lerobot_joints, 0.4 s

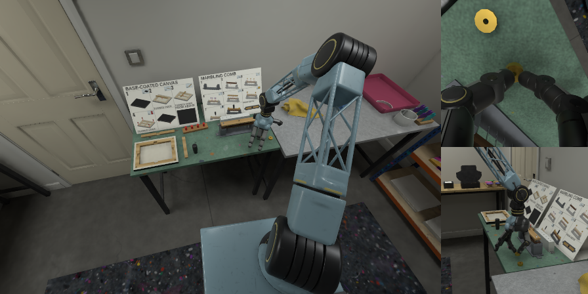R joints 29 58 22 93 -34 35 -135, 753 -163 50, 0 0 -100, -83 55 0, 3, tips 0 -12 176, 30 101 174, 0 15 178, -30 106 172. Torso joints 607. Camera 14 193 955, 60 -8 -80, -14 -99 0
{"j1.pos": 28.7, "j2.pos": 58.1, "j3.pos": 22.1, "j4.pos": 93.3, "j5.pos": -33.7, "j6.pos": 35.5, "j7.pos": -134.7, "grip.pos": 2, "thumb_x.pos": 0.0, "thumb_y.pos": -11.9, "thumb_z.pos": 175.8, "index_x.pos": 30.3, "index_y.pos": 101.0, "index_z.pos": 173.9, "middle_x.pos": 0.0, "middle_y.pos": 14.8, "middle_z.pos": 177.8, "ring_x.pos": -30.3, "ring_y.pos": 105.7, "ring_z.pos": 171.8, "t1.pos": 607.3}

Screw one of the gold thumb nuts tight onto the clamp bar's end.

{"j1.pos": 29.1, "j2.pos": 57.0, "j3.pos": 22.7, "j4.pos": 93.6, "j5.pos": -33.3, "j6.pos": 36.5, "j7.pos": -135.0, "grip.pos": 0, "thumb_x.pos": 0.0, "thumb_y.pos": -7.5, "thumb_z.pos": 173.8, "index_x.pos": 30.3, "index_y.pos": 95.1, "index_z.pos": 176.0, "middle_x.pos": 0.0, "middle_y.pos": 5.9, "middle_z.pos": 174.4, "ring_x.pos": -30.3, "ring_y.pos": 107.7, "ring_z.pos": 169.8, "t1.pos": 607.3}
